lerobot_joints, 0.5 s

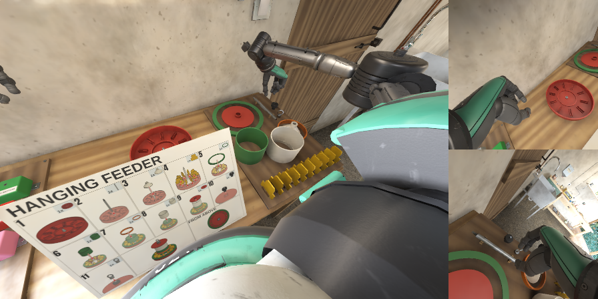R joints 81 65 -83 77 49 -99 102, 497 -541 142, -7 -4 -100, -4 -100 4, 24, tips 15 27 125, 23 66 125, 6 66 125, -10 40 66, -21 39 60. L joints 70 46 -35 96 78 -88 21, 533 181 341, -10 -26 -96, -93 37 0, 5, tips 15 -32 124, 15 -61 125, 6 -44 75, -10 -40 66, -22 -39 60. Torso joints 320. Base. Head -31 50. Camera 88 -40 518, 50 -33 -80, -52 -85 3
{"right_j1.pos": 81.3, "right_j2.pos": 64.6, "right_j3.pos": -83.4, "right_j4.pos": 77.3, "right_j5.pos": 48.9, "right_j6.pos": -98.5, "right_j7.pos": 102.5, "right_grip.pos": 25, "right_thumb_x.pos": 14.8, "right_thumb_y.pos": 27.1, "right_thumb_z.pos": 124.6, "right_index_x.pos": 23.3, "right_index_y.pos": 65.9, "right_index_z.pos": 125.4, "right_middle_x.pos": 6.2, "right_middle_y.pos": 66.3, "right_middle_z.pos": 125.2, "right_ring_x.pos": -9.7, "right_ring_y.pos": 40.1, "right_ring_z.pos": 66.1, "right_little_x.pos": -21.4, "right_little_y.pos": 39.0, "right_little_z.pos": 59.5, "left_j1.pos": 69.8, "left_j2.pos": 46.1, "left_j3.pos": -35.2, "left_j4.pos": 96.0, "left_j5.pos": 78.3, "left_j6.pos": -87.6, "left_j7.pos": 21.4, "left_grip.pos": 5, "left_thumb_x.pos": 14.9, "left_thumb_y.pos": -32.2, "left_thumb_z.pos": 124.3, "left_index_x.pos": 15.5, "left_index_y.pos": -60.9, "left_index_z.pos": 125.2, "left_middle_x.pos": 6.4, "left_middle_y.pos": -43.6, "left_middle_z.pos": 74.6, "left_ring_x.pos": -10.3, "left_ring_y.pos": -40.3, "left_ring_z.pos": 66.1, "left_little_x.pos": -21.7, "left_little_y.pos": -39.0, "left_little_z.pos": 59.8, "t1.pos": 319.7, "forward.pos": 0.0, "left.pos": 0.0, "turn_left.pos": 0.0, "pan.pos": -31.4, "tilt.pos": 50.3}

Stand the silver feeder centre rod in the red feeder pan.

{"right_j1.pos": 82.0, "right_j2.pos": 61.6, "right_j3.pos": -82.9, "right_j4.pos": 69.8, "right_j5.pos": 48.1, "right_j6.pos": -96.6, "right_j7.pos": 98.8, "right_grip.pos": 25, "right_thumb_x.pos": 14.7, "right_thumb_y.pos": 27.2, "right_thumb_z.pos": 123.9, "right_index_x.pos": 23.3, "right_index_y.pos": 66.0, "right_index_z.pos": 125.4, "right_middle_x.pos": 6.2, "right_middle_y.pos": 66.4, "right_middle_z.pos": 125.2, "right_ring_x.pos": -9.8, "right_ring_y.pos": 40.1, "right_ring_z.pos": 66.2, "right_little_x.pos": -21.3, "right_little_y.pos": 39.0, "right_little_z.pos": 59.6, "left_j1.pos": 69.8, "left_j2.pos": 46.1, "left_j3.pos": -35.3, "left_j4.pos": 95.8, "left_j5.pos": 78.2, "left_j6.pos": -87.6, "left_j7.pos": 21.3, "left_grip.pos": 6, "left_thumb_x.pos": 14.7, "left_thumb_y.pos": -32.2, "left_thumb_z.pos": 124.4, "left_index_x.pos": 15.2, "left_index_y.pos": -61.5, "left_index_z.pos": 125.3, "left_middle_x.pos": 6.6, "left_middle_y.pos": -43.5, "left_middle_z.pos": 74.7, "left_ring_x.pos": -9.8, "left_ring_y.pos": -40.3, "left_ring_z.pos": 65.9, "left_little_x.pos": -21.5, "left_little_y.pos": -39.0, "left_little_z.pos": 59.9, "t1.pos": 319.7, "forward.pos": 0.0, "left.pos": 0.0, "turn_left.pos": 0.0, "pan.pos": -31.4, "tilt.pos": 50.3}
